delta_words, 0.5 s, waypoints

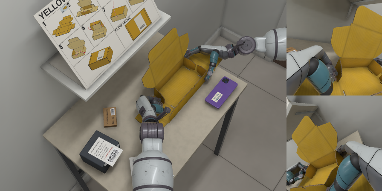R 165 1301 937, -63 32 -71, -75 0 67, 119, tips 22 -12 151, 30 137 149, 6 137 150. L -1 1309 779, 48 66 57, 76 2 -65, 0, tips 29 -55 100, 26 -62 154, 8 -55 93. Base. Camera 1338, -4 85 53, 100 5 0

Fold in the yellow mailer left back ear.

R left 1 down 2 tipaway 0 close 5t498526503i500487504m500487502 L left 2 up 4 near 76 tipaway 2 ccw 3 tipleft 2t500500500i500503499m500500500 B500500500
